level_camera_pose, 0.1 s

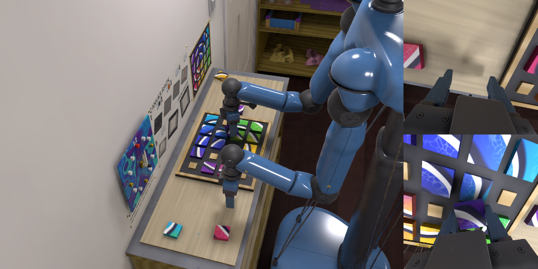R 55 1239 1261, 0 100 0, -16 0 99, 50. L 39 1240 913, 0 100 0, 23 0 97, 67. Base. Camera 1299, -4 71 71, 100 6 0
R514810565500600500484500599050 L510810478500600500523500597067 B500500500

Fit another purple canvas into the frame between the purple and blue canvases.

R507810555500600500449500586045 L506810468500600500522500598067
